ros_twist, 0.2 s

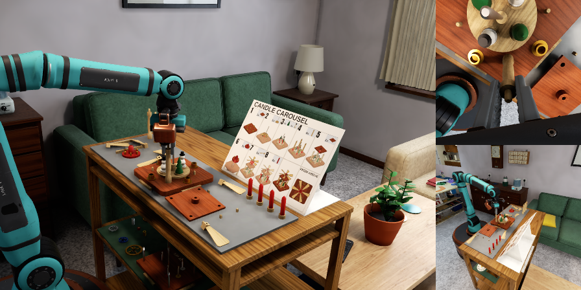R 500 -64 151, 0 0 -100, 75 -66 0, 18. Base. Camera -205 -1133 675, 61 70 -36, 77 -64 4

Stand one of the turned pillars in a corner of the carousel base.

twist: {linear: {x: 0.005, y: -0.001, z: 0.001}, angular: {x: 0.00, y: 0.00, z: 0.00}}
gripper: {position: 0.030}
cmd_vel: {linear: {x: 0.000, y: 0.000}, angular: {z: 0.00}}
